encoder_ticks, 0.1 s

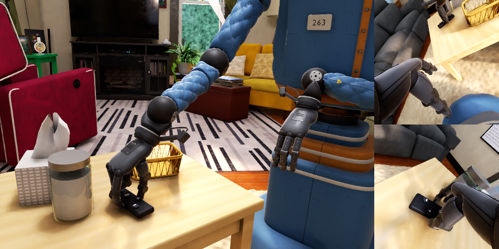R joints 42 14 -27 54 5 -42 34, 666 -271 21, 0 0 -100, 98 -18 0, 26, tips 16 16 124, 26 72 125, 6 44 66, -13 42 58. L joints 19 7 -79 106 -23 -94 76, 279 -50 79, -12 0 -99, -99 0 12, 96, tips 17 13 122, 29 -106 123, 6 -107 125, -18 -107 121. Torso joints 193. Camera 1032 199 368, -74 -61 -27, -64 76 3
2522,2211,1739,2658,2101,1570,2431,26,16,16,124,26,72,125,6,44,66,-13,42,58,2261,2128,1149,3254,1783,982,2917,96,17,13,122,29,-106,123,6,-107,125,-18,-107,121,193

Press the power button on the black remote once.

2525,2206,1739,2640,2097,1585,2432,12,16,17,124,26,71,125,6,44,67,-13,42,59,2261,2128,1149,3254,1783,982,2917,96,17,13,122,29,-106,123,6,-107,125,-18,-107,121,193
